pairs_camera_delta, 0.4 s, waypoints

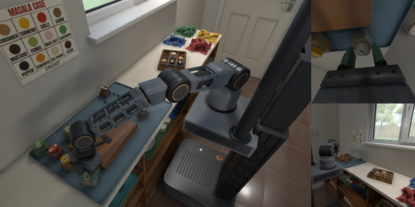R -247 257 651, -10 85 52, 92 28 -27, 45. Base. Camera 703, 2 -72 -69

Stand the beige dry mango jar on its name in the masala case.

position x=+0 y=+1 z=+1 rotation rx=-0.1 ry=-0.1 rz=+0.1 grip=-19 | base forward=+0 left=+0 turn_left=+0.0
